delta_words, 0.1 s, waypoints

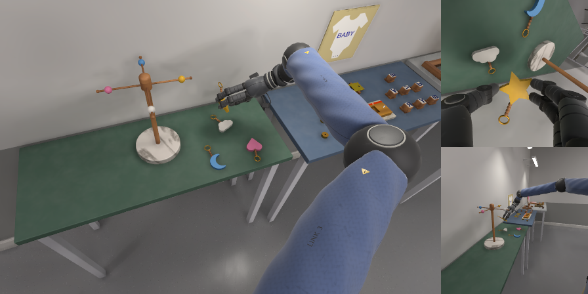R 73 716 742, -74 67 7, -58 -59 -57, 60, tips 0 -42 176, 15 40 178, -15 41 178. Base. Camera 862, 5 80 59, 100 -6 0

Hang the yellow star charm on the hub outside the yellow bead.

R left 30 up 35 near 29 tipaway 25 ccw 21 tipleft 17 close 14t500512498i500491499m500491499 B500500500
